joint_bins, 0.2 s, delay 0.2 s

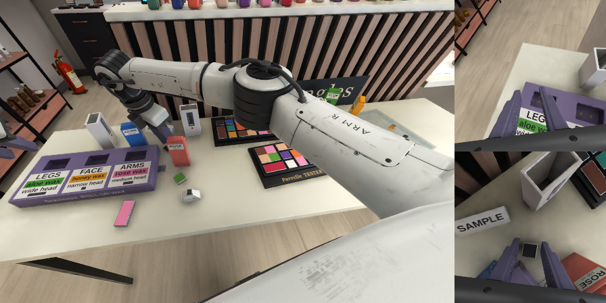R joints 90 -11 -93 39 -99 92 108, 586 11 26, 11 -18 -98, -84 -54 0, 41. L joints 103 64 -99 107 -116 69 60, 591 352 117, 60 12 -79, 20 -98 0, 35. Torso joints 262. Base. Camera 144 -28 429, 62 -24 -74, -35 -94 0

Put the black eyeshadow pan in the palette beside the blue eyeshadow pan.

128 128 128 128 128 128 128 48 128 128 128 128 128 128 128 70 128 128 128 128
